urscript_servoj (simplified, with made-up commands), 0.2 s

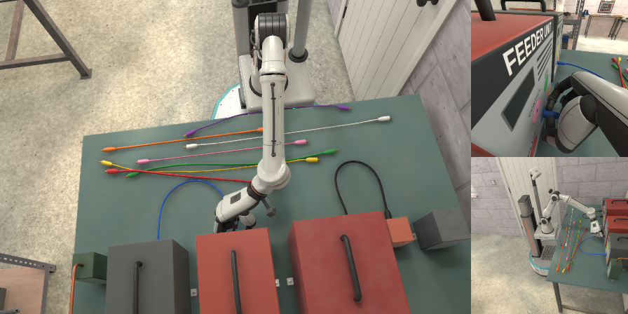R joints 8 22 97 -70 52 122, 740 -231 839, 53 -6 -85, -12 -99 -1, 1, tips 20 49 154, 31 78 157, 9 65 89, -14 61 79, -31 59 72. Torso joints 310. Base. Camera 963 -173 2021, -40 -1 -92, 13 99 -7
servoj([0.1478, 0.3860, 1.6879, -1.2298, 0.9021, 2.1370])
rq_move(253)
set_thumb([0.020, 0.049, 0.154])
set_index([0.031, 0.078, 0.157])
set_middle([0.009, 0.065, 0.089])
set_ring([-0.014, 0.061, 0.079])
set_little([-0.031, 0.059, 0.072])
set_torso([0.310])
set_base([0.000, 0.000, 0.0000])

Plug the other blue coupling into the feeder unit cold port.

servoj([0.1422, 0.3977, 1.6687, -1.2259, 0.9040, 2.1227])
rq_move(255)
set_thumb([0.027, 0.066, 0.146])
set_index([0.029, 0.061, 0.147])
set_ring([-0.014, 0.062, 0.079])
set_base([0.000, 0.000, 0.0003])
